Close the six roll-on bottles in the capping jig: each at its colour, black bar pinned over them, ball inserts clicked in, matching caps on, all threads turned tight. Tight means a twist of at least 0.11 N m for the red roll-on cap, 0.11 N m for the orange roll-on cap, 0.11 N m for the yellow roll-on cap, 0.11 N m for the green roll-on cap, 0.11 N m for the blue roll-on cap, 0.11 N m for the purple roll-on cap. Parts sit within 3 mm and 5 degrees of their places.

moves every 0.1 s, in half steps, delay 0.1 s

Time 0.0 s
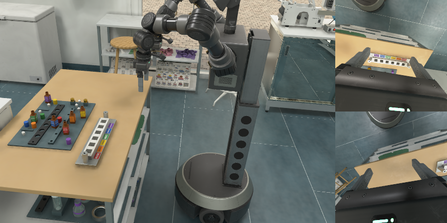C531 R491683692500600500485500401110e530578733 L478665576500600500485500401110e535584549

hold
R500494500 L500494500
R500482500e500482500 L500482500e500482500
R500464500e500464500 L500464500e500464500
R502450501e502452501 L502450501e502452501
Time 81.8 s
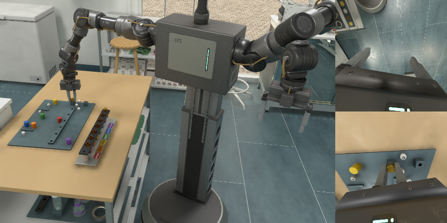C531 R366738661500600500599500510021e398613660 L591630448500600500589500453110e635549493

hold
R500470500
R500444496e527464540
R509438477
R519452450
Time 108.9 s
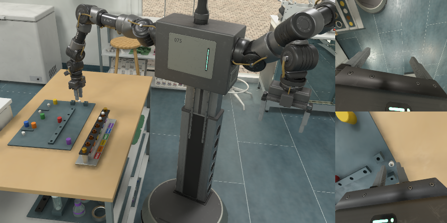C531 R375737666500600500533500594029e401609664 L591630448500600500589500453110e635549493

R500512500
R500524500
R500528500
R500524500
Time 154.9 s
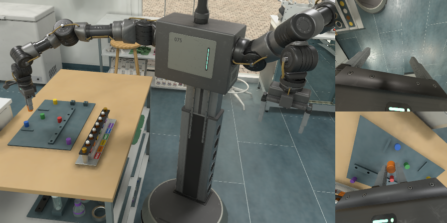C531 R331715597500600500438500578023e385619616 L591630448500600500589500453110e635548493

hold
hold
R517488492500488500500
R539478479500472500500
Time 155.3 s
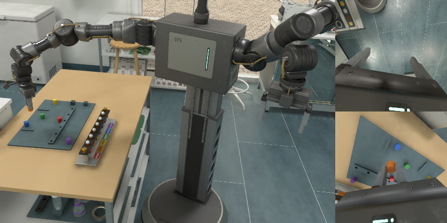C531 R331715597500600500438500578023e384619616 L590630448500600500589500453110e634548493

R571478464500446500500
R598490455501424498500
R614498448501406498500
R617504443501396498500
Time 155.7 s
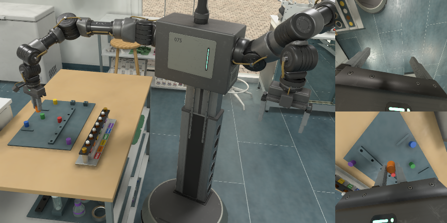C531 R346711590499600500411499546023e385614626 L591630448500600500589500453110e634548493

R615506442501388498500
R612506444499388497500
R610504448499388497500
R610506448499388497500
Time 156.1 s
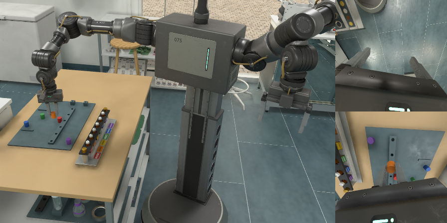C531 R369712578499600500404499470023e386613629 L590630448500600500589500453110e634548493

R610506448501386498500
R613506445501386498500
R615506442501390498500
R617506443499394497500e495496412
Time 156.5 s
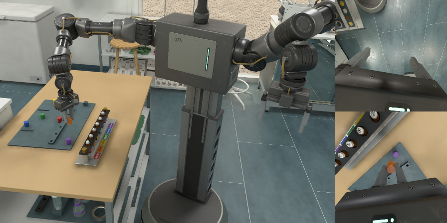C531 R392713567499600500455500411023e385614620 L591630448500600500589500453110e634548493

R610508448498408499500
R596510454498426499500
R572514467500450500500
R546518479501470498500
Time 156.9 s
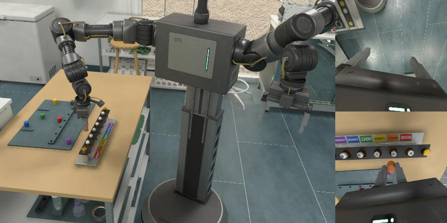C531 R413715557499600500514500401023e384614602 L591630448500600500589500453110e634548493

R520512491501486498500
hold
hold
hold
